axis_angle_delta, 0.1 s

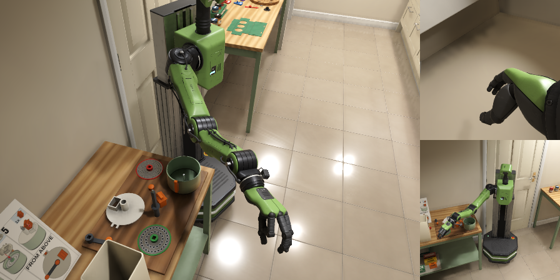R 787 -536 333, 49 -50 -71, 78 -12 62, 53, tips 15 13 124, 24 81 126, 6 81 125, -10 40 66. Base. Camera 909 -926 1035, -47 55 -69, 74 67 2

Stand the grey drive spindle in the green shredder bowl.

position: -1.9 -4.3 -2.7; rotation: -0.90 -0.42 -0.15 8.1; gripper: 5.3; thumb: 0.0 0.0 0.0; index: 0.0 0.0 0.0; middle: 0.0 0.0 0.0; ring: 0.0 0.0 0.0
base: 0.0 0.0 0.0
